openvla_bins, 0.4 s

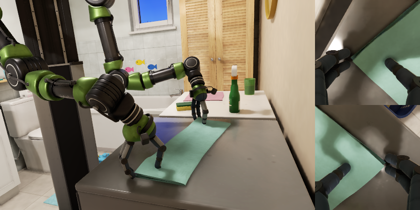R -36 174 626, 11 96 25, -93 19 -31, 59, tips 0 -38 146, 12 38 146, -12 38 146. L 191 60 993, 9 97 22, 21 20 -96, 60, tips 0 39 145, 12 -38 147, -12 -37 146. Camera 1191, -9 -97 -25

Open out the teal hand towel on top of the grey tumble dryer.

129 127 128 128 128 128 102 128 133 128 128 124 128 128 124 128 128 127 127 128 128 128 102 128 124 128 128 132 128 128 132 128
